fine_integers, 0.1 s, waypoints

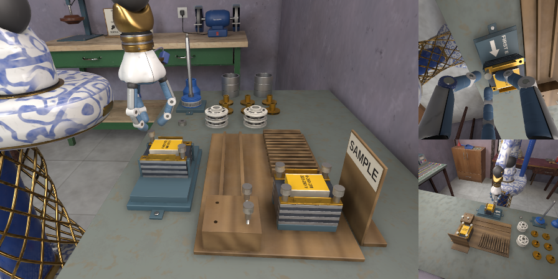R 359 -50 120, 0 1 -100, 69 -73 0, 30, tips 0 -23 147, 20 12 147, -20 12 146. Base. Camera 541 -579 355, -9 88 -47, 100 8 -3
35890,-4977,11951,-29152,-11583,-78,3014,0,-2310,14651,1985,1185,14662,-1986,1159,14624,0,0,0

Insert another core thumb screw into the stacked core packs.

35892,-4971,11830,-26618,-16582,-62,2436,0,-2110,14651,1785,1085,14662,-1886,1059,14624,-7,-13,0
